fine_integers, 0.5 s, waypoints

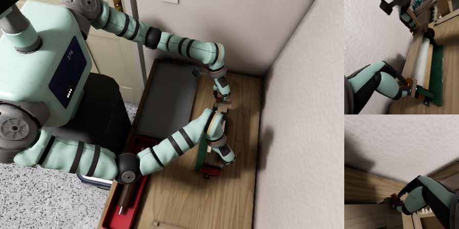R 609 -98 974, 0 0 -100, 77 -64 0, 9, tips 12 25 104, 13 54 106, 5 38 52. L 570 155 974, 0 0 -100, -77 64 0, 8, tips 15 -25 104, 14 -54 106, 6 -38 53. Base. Camera 454 -355 1795, -7 44 -90, 98 19 2
60942,-9813,97396,28478,13262,30,854,1226,2472,10414,1310,5423,10552,544,3750,5237,57046,15533,97405,13278,-28465,49,828,1534,-2507,10402,1351,-5426,10596,563,-3762,5252,0,0,0

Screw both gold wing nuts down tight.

60747,-6548,97655,27289,15580,-2,2329,1223,1428,10415,1311,6448,10555,543,3654,6111,56930,18603,97679,15476,-27293,48,2387,1379,-1421,10404,1301,-6443,10524,563,-3627,6127,13,0,1
